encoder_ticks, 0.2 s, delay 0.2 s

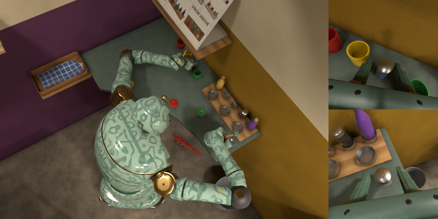R joints 128 43 -111 130 -153 93 70, 555 -174 64, 67 -6 -74, -9 -100 0, 58. L joints 71 62 -49 119 65 -99 -87, 623 355 62, 74 21 -64, 27 -96 -1, 47. Torso joints 180. Base. Camera -15 -384 1451, 22 34 -91, 88 -47 3
3501,2541,785,3529,309,3111,2846,58,2851,2749,1493,3402,2788,920,1054,47,180,0,0,2048

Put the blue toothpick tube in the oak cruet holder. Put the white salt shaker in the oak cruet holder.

3491,2539,783,3518,303,3102,2846,58,2847,2745,1491,3391,2777,933,1045,47,180,0,0,2048
